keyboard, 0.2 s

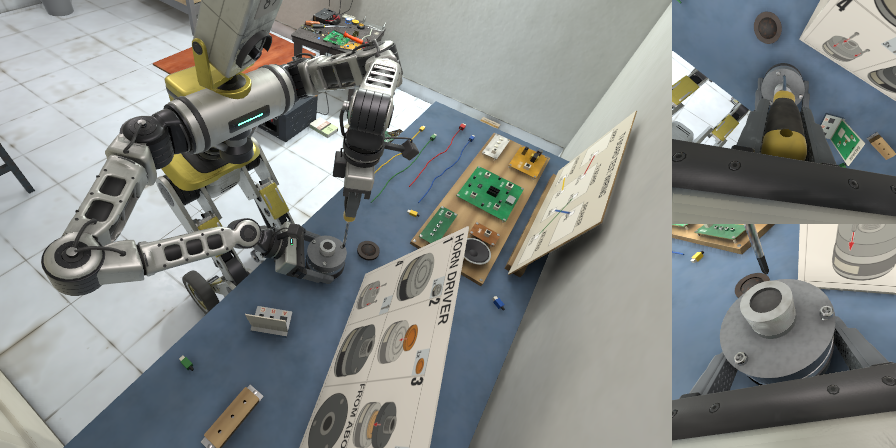R 49 733 494, 86 50 7, 8 0 -100, 92. L 85 534 498, 0 100 0, -8 0 -100, 32. Base. Camera 1538, 8 77 64, 99 -10 0

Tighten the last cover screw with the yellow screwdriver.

R> x4 L> a1 s11 q24 x15
